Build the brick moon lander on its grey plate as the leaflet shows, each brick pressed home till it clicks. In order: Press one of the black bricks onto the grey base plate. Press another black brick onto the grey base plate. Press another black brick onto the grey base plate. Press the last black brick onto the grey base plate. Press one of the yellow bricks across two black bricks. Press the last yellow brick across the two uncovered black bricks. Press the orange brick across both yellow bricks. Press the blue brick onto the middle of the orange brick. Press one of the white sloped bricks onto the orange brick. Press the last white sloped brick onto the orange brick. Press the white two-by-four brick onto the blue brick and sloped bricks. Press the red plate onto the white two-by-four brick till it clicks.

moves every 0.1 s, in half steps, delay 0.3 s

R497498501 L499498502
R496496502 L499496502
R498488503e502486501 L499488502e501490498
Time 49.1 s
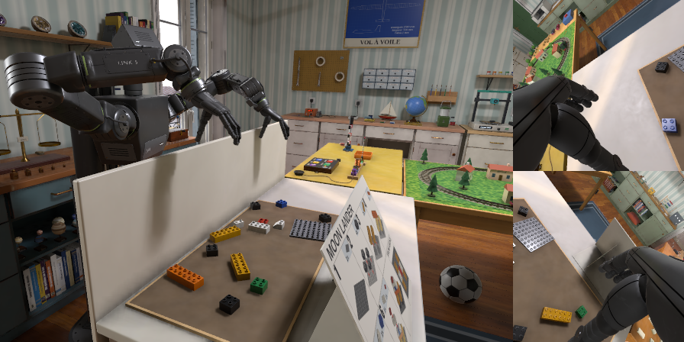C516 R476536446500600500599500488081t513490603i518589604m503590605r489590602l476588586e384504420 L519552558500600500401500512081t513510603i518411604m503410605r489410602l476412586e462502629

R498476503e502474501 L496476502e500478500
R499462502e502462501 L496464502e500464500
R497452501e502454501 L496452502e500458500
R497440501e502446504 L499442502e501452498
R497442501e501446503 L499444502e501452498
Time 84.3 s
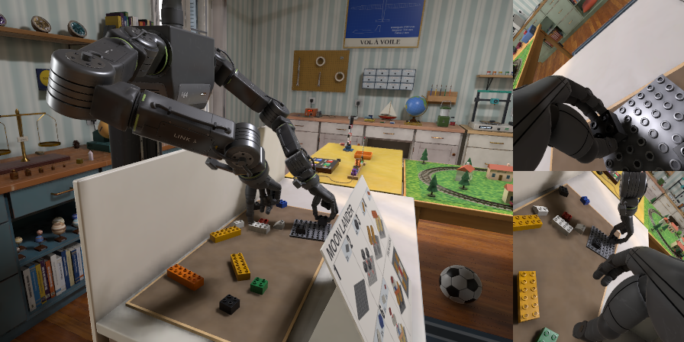C516 R499575411500600501551499586056t512504604i520573605m505573606r491534555l482533550e421502386 L560608495500600500403500524026t512480604i520442605m506441605r492464547l482464542e519530566

R468598446497506501500
R478600464e527546513
R486584481e527542513
R491562492497502501500e524532511
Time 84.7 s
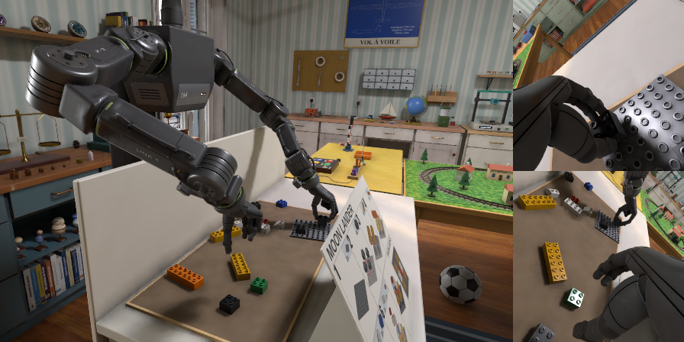C516 R491587398500600501556499583056t512504604i520573605m505573606r491534555l482533550e418506387 L560608494500600500403500524026t512480604i520442605m506441605r492464547l482464542e519531566

R495534497
hold
hold
R498498503500500500500
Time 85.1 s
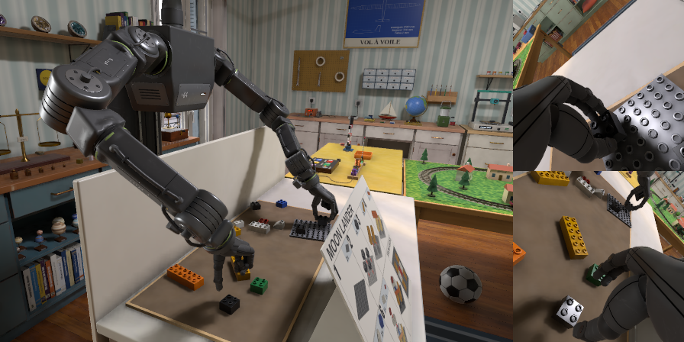C516 R489601394500600500557500582056t512504604i520573605m505573606r491534555l482533550e422512389 L560609494500600500403500524026t512480604i520442605m506441605r492464547l482464542e519531566

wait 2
Lt504473490
hold
L498498503
L497498505
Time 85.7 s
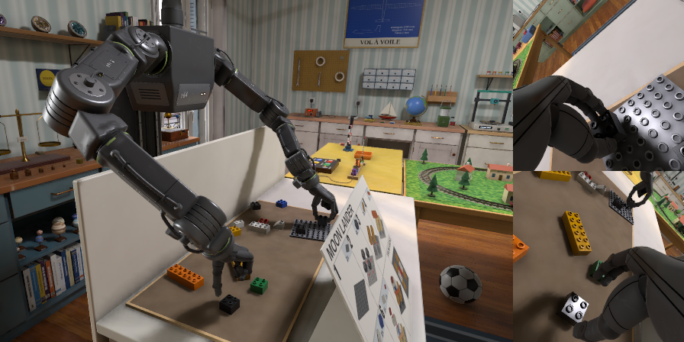C516 R488602393500600500557500582056t512504604i520573605m505573606r491534555l482532550e422512389 L560608494500600500403500524026t512480604i520442605m506441605r492464547l482464542e519531566

hold
hold
hold
R501516503t500503500i499496500m500497500 L499504502498502499500
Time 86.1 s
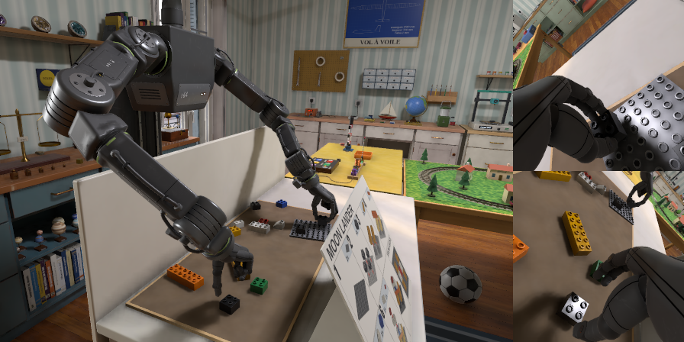C516 R488602393500600500557500582056t512504604i520573605m505573606r491534555l482532550e422512389 L559608495500600500403500524026t513480604i520442605m506442605r492464547l482464542e519530567

R501532503t500505500i499494500m500495500 L499510502
R501542503500498500500t500505500m500495500 L499514502
R502540501t500505500i500495501m500495500 L501512503
R501538503t500505500i500495501m500495500 L500508504
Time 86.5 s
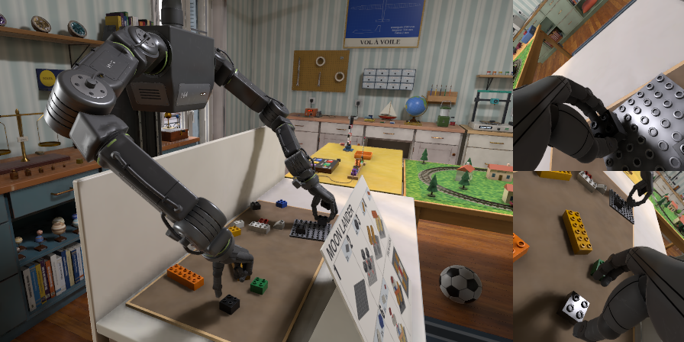C516 R489606394500600500557500582049t513508604i520569605m505570606r491534555l482533550e424514390 L559610495500600500403500525026t513480604i520442605m506442605r492464547l482464542e518531567

R500532504t500504500i500495500m500494500
R499520502t500504500i500494500m500494500 L501500503
R499508502t500504500i500494500m500494500 L502500501
Rt500504500i500494500m500494500 L500500500
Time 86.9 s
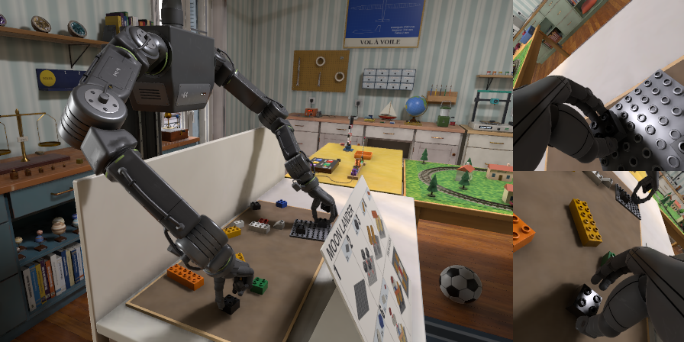C516 R489612394500600501556500583039t513512604i520563606m505564606r491534555l482532550e427520393 L560611495500600500403501525026t514480604i520442605m506442605r492464547l482464542e518532566

R501498503t500504500i500494500m500494500 L497500498
Rt500499500m500494500 L494500501
R501500503t500506499i500496499m500497499 L495500504
R499500502t501519496i499493498m500494497r500500498l500501498 L497506505
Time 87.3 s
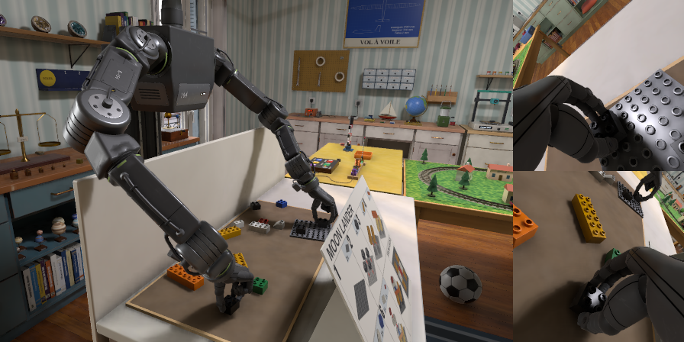C516 R489614393500600500556500583029t513515605i520557606m505557606r491534555l482532550e427520393 L560611495500600500403501525026t513480604i520442605m506442605r492464547l482464542e518532566

Rt503529491i499489496m499490495l501500498 L500510504
Rt503530490i498487495m499488494r500500497l501500498 L501514503
Rt503530490i498485495m499486494l501501498 L501516503
Rt503529491i498484495r500500498l501500498 L501516503
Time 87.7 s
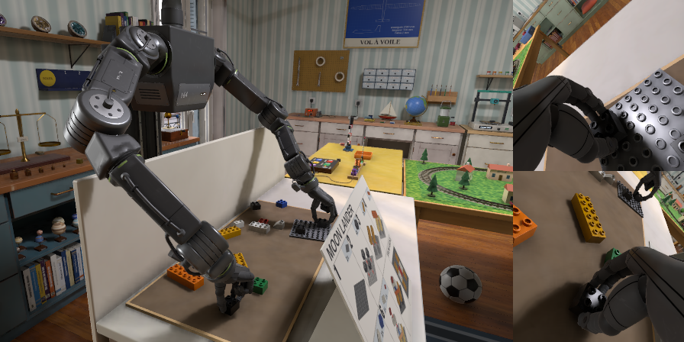C516 R489614393500600500556500583027t512517604i520556606m505556605r492534554l482533549e428521393 L559612495501600499403501525026t514480604i520442605m506442605r492464547l482464542e517532566

Rr500500498l500500498 L500518504
Rt503529490r500500498l500500498 L500518504m499511496
R502500501
Rr500500498l500501498
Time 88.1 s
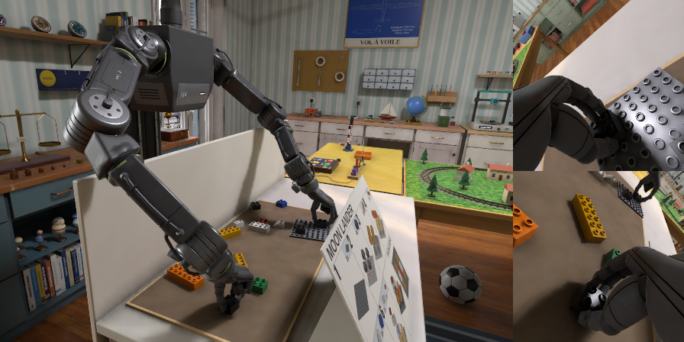C516 R489614394500600500556500583026t513517604i520556606m504556605r492533551l483533546e428521394 L560612495501600499403501525026t513481604i520443605m506442604r492464547l482464542e517533565

hold
hold
Rr500501499l500501499
hold
R503500502
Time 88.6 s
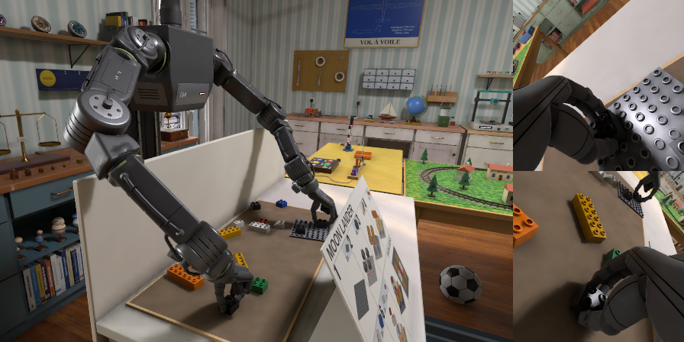C516 R489614393500600500556500583026t513517604i520556606m504556605r492534548l482535543e428521394 L560613495501600499403501525026t513481604i520443605m505443604r492464547l482464542e517533565

hold
Rr500501499
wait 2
L498510503t501485496i499507498m500506498
L498504503t501500500i500501500m500501500
L498500503t500501500i500499500m500499500
L498498503t500501500i500499500m500499500
L498494503t500501500i500498500m500498500
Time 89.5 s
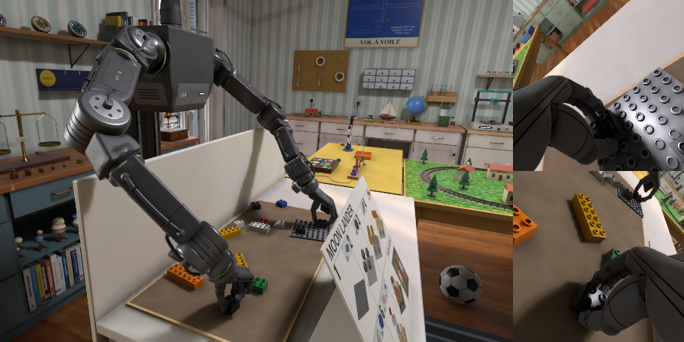C516 R489614393500600500556500583026t513517604i520556606m504556605r492535547l482535543e428521394 L560612495500600499403501525028t514483604i520442605m505442604r492464547l482464542e517533565

L498488503t500502500i500497500m500497500
L499476502t500508500i500491500m500491500r500501503l500501503
L498464503500502500500t499512500i500487500m500487501l500501502
R499500502 L490456508502512501500t499509500r500502506l501502505e517472525
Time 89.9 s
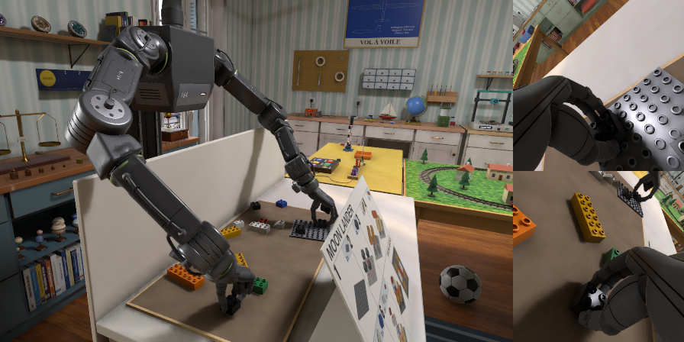C516 R490614393500600500556500583026t513518604i520556606m504556605r492535547l482535543e428521394 L560611495500600500403501525033t513485604i520439605m505439604r492464547l482465543e517532566

L482456513503524502500l500501502
L475470520503534502500r500500503l501502503
R499496502 L472482522503540502500r500500502l501501502
R499482502 L471492524505544503500r500500502
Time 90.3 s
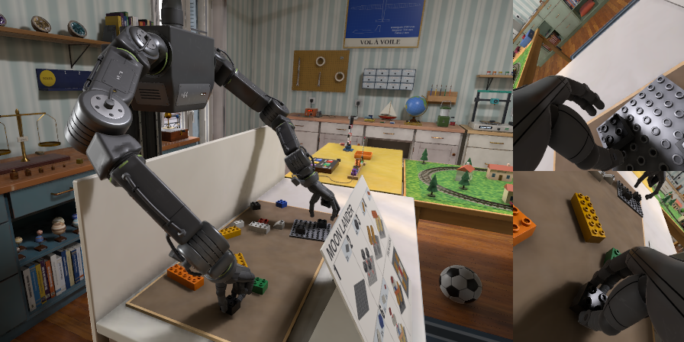C516 R490614393500600500556500583026t513518604i520556606m504556605r492535547l482535543e428521394 L558604496500600501406500534055t512495604i520427605m505427605r492466553l482467547e520528570

R502466504 L471494524505544503500l500500501
R516446515500506500500 L468496524504544505500r500500501l500500501
R536436530500514500500 L469494526504544505500e511466528
R563450550500524500500 L469494526504544505500e514462523
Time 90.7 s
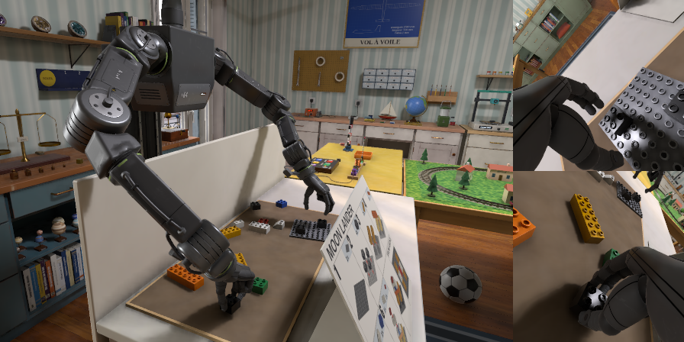C516 R490611393500600500556500583026t513518604i520556606m504556605r492535547l482535543e427519393 L553602500499600504417497555056t512495604i520427605m505427605r492466555l482468549e521524578

R587474565501530498500 L471494524504544505500
R599492575501534498500e556506509 L471496524504544505500
R602496577501536498500 L471496524503544507500
R602496577498538499500 L469494523503544507500
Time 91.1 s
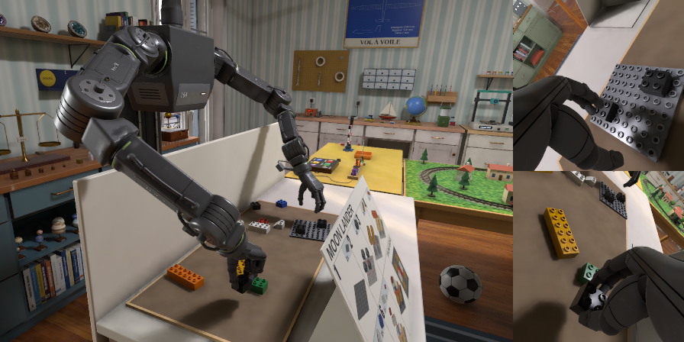C516 R502603402500600500568500573026t513518604i520556606m504556605r492535547l482535543e428515391 L547601504498600507438493578056t512495604i520427605m505427605r492466555l482468549e523518583

R600496581498538499500 L468494524503544507500
R598498584498540499500 L466494523503546507500
R592498590501540498500 L468494524505546508500
R586498595501540498500 L469494523505544508500e526444471
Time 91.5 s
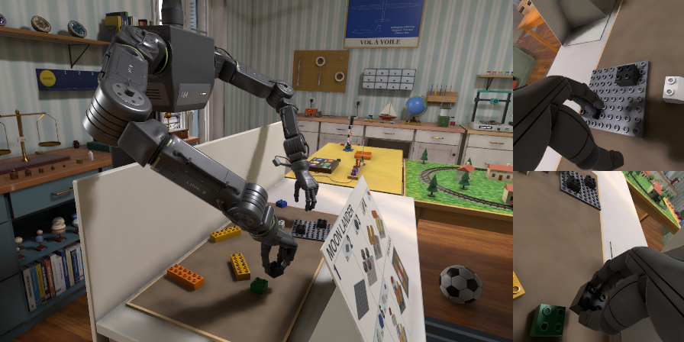C516 R521603416499600500584501555026t513518604i520556606m504556605r492535547l482535543e441516394 L541601508497599510462490592056t512495604i520427605m505427605r492466555l482468549e525511585

R579496603501542498500t502529490i497484494r499501499 L471494524505544508500e520450477
R570496609501544498500 L469494523504542509500e511470486
R562496611499546497500 L467494522504544509500e500494504
R553498614499548497500 L465494521502544508500e488520523
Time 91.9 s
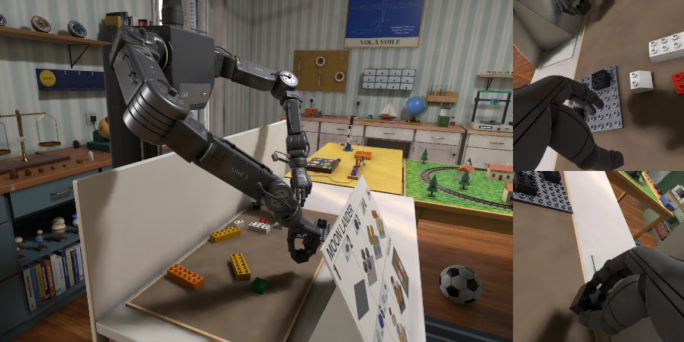C516 R535603431499600500593501536026t513518604i520556606m504556605r492535547l482535543e456517400 L537600512496599513487487598056t512495604i520427605m505427605r492466555l482468549e529501582

R546498617498548499500 L464494522502546508500e482530531
R542500620500548500500 L466494523502544511500
R538502619500548500500e553546607 L466494523502544511500
R538512612500544500500 L467494522502544511500
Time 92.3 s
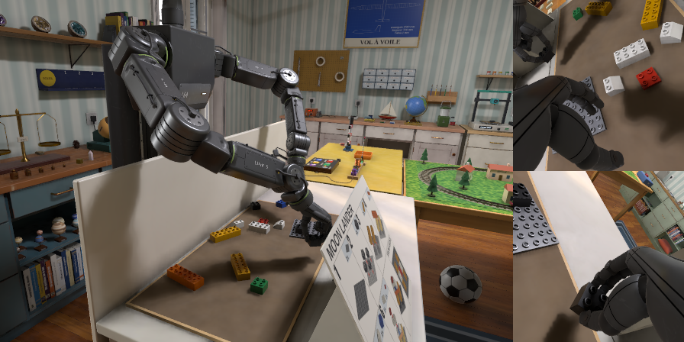C516 R547602455500600500600500505026t512518604i518556605m504556605r491536547l482535543e463529414 L530599517495599516518485597056t512495604i520427605m505427605r492466555l482468549e527502585

R535522601498540499500 L468494520504546509500
R528530575498530499500 L467494522502544511500
R518534547500520500500 L467494522502544511500
R506524520 L467494522502544511500
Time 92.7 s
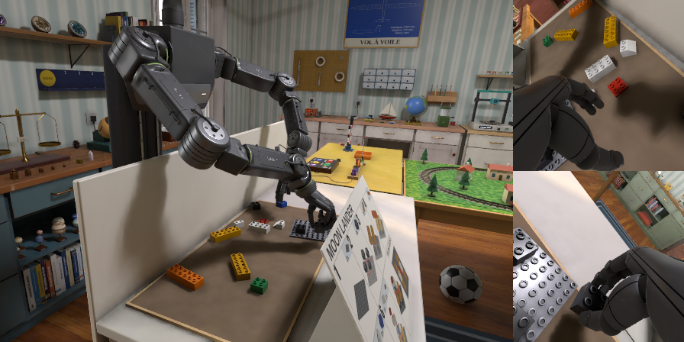C516 R554604473500600500598500481026t512518604i518556605m504556605r491536547l482535543e472536434 L526598521494598519542485590056t512495604i520427605m505427605r492466555l482468549e526505587

R498512506500504500500 L468494520502544511500
R497502498 L467496519502544511500e505506482
L465498521501542513500e506504480
L463500524501542513500
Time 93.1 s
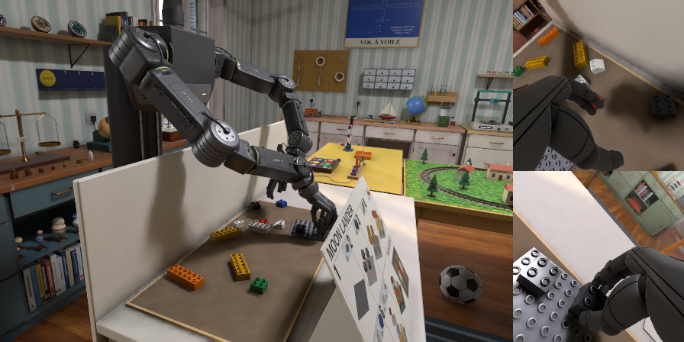C516 R556609479500600500596500473026t512518604i518556605m504556605r491536547l482535543e475538444 L520597525493597522566488574056t512495604i520427605m505427605r492466555l482468549e526507587

L459504526501542513500
L451512528501542513500
L447520530501540513500
L449524527502534511500
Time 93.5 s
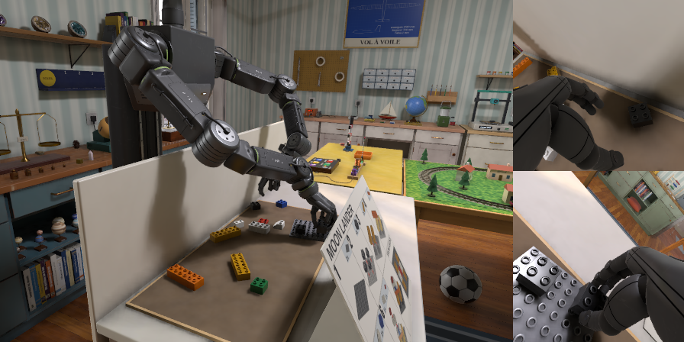C516 R556609479500600500596500473026t512518604i518556605m504556605r491536547l482535543e475538445 L513598530491596525586495551056t512495604i520427605m505427605r492466555l482468549e526507584

L458522521502524508500
L474514512
hold
hold
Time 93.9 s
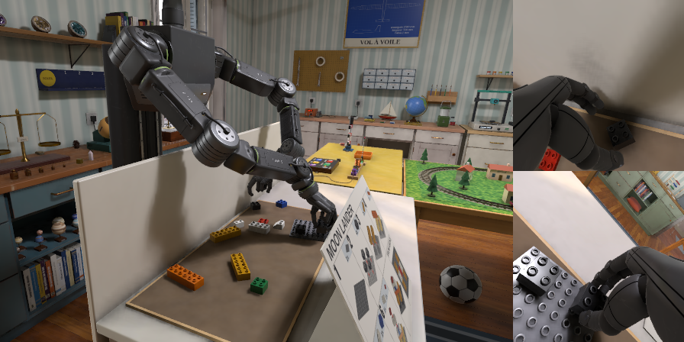C516 R556609479500600500596500473026t512518604i518556605m504556605r491536547l482535543e475538445 L505602535490596527594500533056t512495604i520427605m505427605r492466555l482468549e526511582

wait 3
R497498498t501529490m501487495
R495498497 L498500496
hold
hold
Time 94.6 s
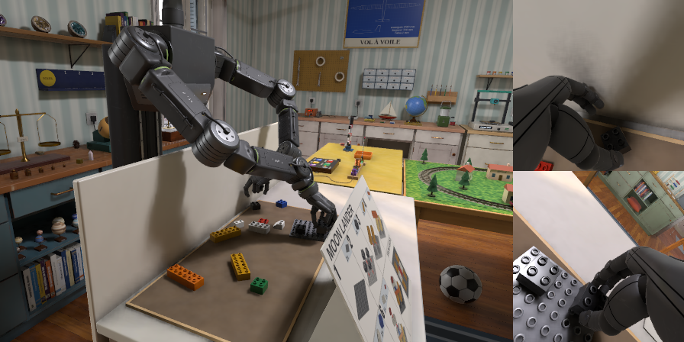C516 R556609479500600500596500473026t512518604i518556605m505556605r491536547l482535543e475538444 L504602535490596528595500532056t512495604i520427605m505427605r492466555l482468549e526512582

hold
hold
R496500502500510500500t505529491i499485495 L496508500500502500500t500493500i500505500m500505500
R496502502500516500500 L494520501e501506487
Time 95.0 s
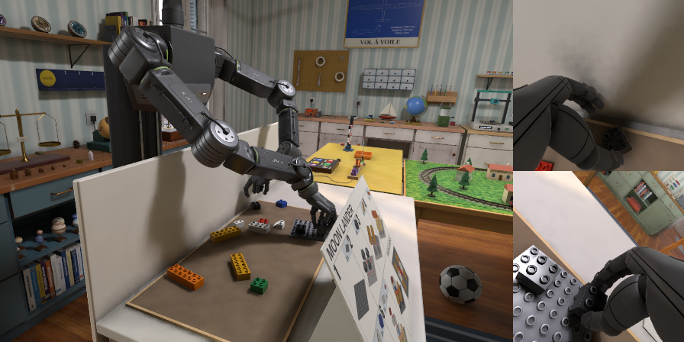C516 R556609479500600500596500473026t510518604i518555605m506557606r491536547l482535543e474538444 L504602535490596528595500532056t512495604i520427605m505427605r492466555l482468549e526512582

R496506502500514500500 L493530500i500505500m500505500e500514481
R497508501 L493536500501502498500t500495500i500505500m500505500e497520482
R498510499t505529490 L496534500t500496500i500505500m500505500
R498508499 L496530500t500496500i500505500m500505500
